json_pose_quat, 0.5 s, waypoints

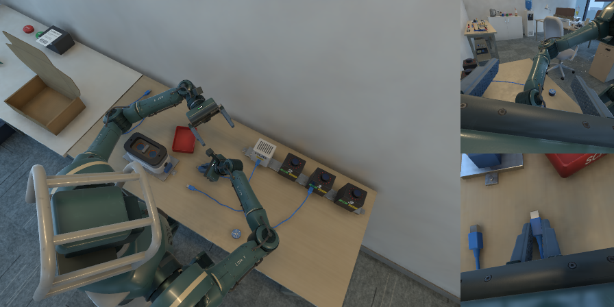R 421 121 816, -23 63 -74, 94 35 0, 15. L 470 81 1115, -22 -97 -7, -95 23 -20, 110. Base. Camera 140 -248 1889, 35 28 -89, 69 -72 5
{"right": {"position": [0.421, 0.121, 0.816], "rotation": [0.296, -0.532, -0.767, -0.206], "gripper": 0.015}, "left": {"position": [0.470, 0.081, 1.115], "rotation": [0.487, 0.395, -0.615, 0.478], "gripper": 0.110}, "base": [0.000, 0.000, 0.000]}

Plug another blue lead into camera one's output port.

{"right": {"position": [0.441, 0.096, 0.863], "rotation": [0.285, -0.559, -0.747, -0.217], "gripper": 0.000}}
